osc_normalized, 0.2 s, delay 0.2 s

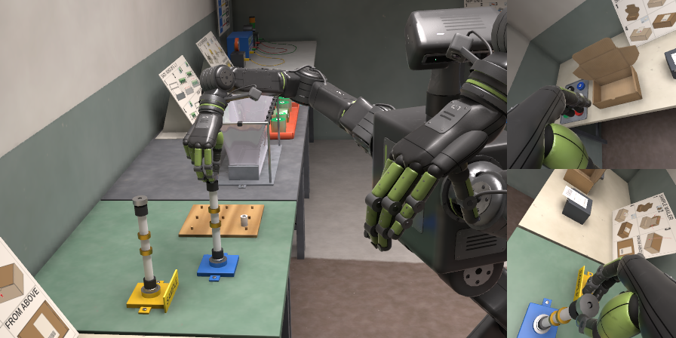R 409 -324 246, -2 0 -100, 60 80 -1, 24, tips 16 29 124, 24 67 125, 6 68 125, -10 41 58, -21 40 53. L 327 462 457, 0 0 -100, -100 0 0, 96, tips 15 12 123, 21 -106 124, 4 -106 125, -13 -107 122, -28 -104 102. Base. Camera 658 1010 757, -24 -91 -35, -96 27 -5

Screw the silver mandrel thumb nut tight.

[0.003, 0.006, -0.001, -0.006, -0.002, -0.566, 0.81, -0.002, 0.011, -0.001, 0.000, 0.000, 0.000, 0.000, 0.000, 0.000, -0.006, 0.004, -0.004, 0.000, 0.000, 0.000, 0.000, 0.000, 0.000, 0.000, 0.000, 0.000, -1.00, 0.000, 0.000, 0.000, 0.000, 0.000, 0.000, 0.000, 0.000, 0.000, 0.000, 0.000, 0.000, 0.000, 0.000, 0.000, 0.000, 0.000, 0.000]
